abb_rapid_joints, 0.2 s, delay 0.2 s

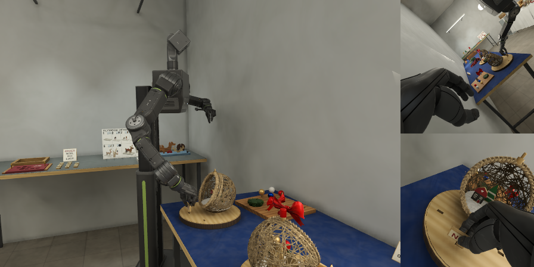R joints -32 38 28 65 101 -66 -86, 200 -497 59, -6 25 -97, 90 42 5, 1, tips 13 32 104, 20 46 105, 4 45 105, -8 35 47, -18 35 43. L joints 94 125 -114 126 -39 62 87, 241 332 366, 14 -40 -91, -31 85 -42, 22, tips 12 -22 104, 20 -56 106, 5 -57 105, -8 -34 56, -18 -33 50. Torso joints 913. Base. Camera 372 -1632 473, -10 99 -10, 99 10 -2
T_ROB_R: MoveAbsJ [-32.0,37.5,28.1,64.6,101.1,-66.3,-85.9], vmax, fine, tool0;
T_ROB_R: g_MoveTo 0.8;
T_ROB_R: Set_thumb [12.8,32.0,104.1];
T_ROB_R: Set_index [20.0,45.7,105.1];
T_ROB_R: Set_middle [4.4,45.1,105.1];
T_ROB_R: Set_ring [-8.0,35.1,47.0];
T_ROB_R: Set_little [-18.3,34.9,42.7];
T_ROB_L: MoveAbsJ [94.3,124.8,-114.4,125.9,-38.9,62.4,87.1], vmax, fine, tool0;
T_ROB_L: g_MoveTo 22.0;
T_ROB_L: Set_thumb [12.2,-22.0,104.3];
T_ROB_L: Set_index [19.6,-56.3,105.7];
T_ROB_L: Set_middle [4.8,-56.8,105.2];
T_ROB_L: Set_ring [-8.1,-33.8,55.6];
T_ROB_L: Set_little [-17.9,-32.7,50.0];
Set_torso [912.6];
Set_base [0.0,0.0,0.0];

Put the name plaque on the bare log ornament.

T_ROB_R: MoveAbsJ [-28.2,35.5,31.0,55.5,107.3,-72.6,-97.9], vmax, fine, tool0;
T_ROB_R: g_MoveTo 0.0;
T_ROB_R: Set_thumb [14.1,49.0,97.1];
T_ROB_R: Set_index [18.0,36.7,101.4];
T_ROB_R: Set_middle [4.3,37.1,100.6];
T_ROB_R: Set_ring [-8.2,34.3,47.6];
T_ROB_R: Set_little [-18.0,34.9,42.6];
T_ROB_L: g_MoveTo 22.2;
T_ROB_L: Set_thumb [12.3,-21.8,104.4];
T_ROB_L: Set_index [19.6,-57.0,105.7];
T_ROB_L: Set_ring [-8.1,-33.8,55.0];
T_ROB_L: Set_little [-17.7,-32.8,50.0];
Set_base [-0.2,0.0,0.0];
